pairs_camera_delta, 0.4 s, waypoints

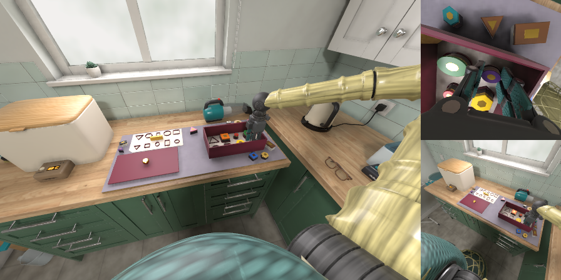R 231 2 788, 0 74 67, 22 66 -72, 36. Base. Head -20 42. Camera 582, 0 -74 -67

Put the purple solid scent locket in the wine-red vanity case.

position x=+0 y=+1 z=+0 rotation rx=-0.1 ry=+0.0 rz=+0.1 grip=+15 | base forward=+0 left=+0 turn_left=+0.0
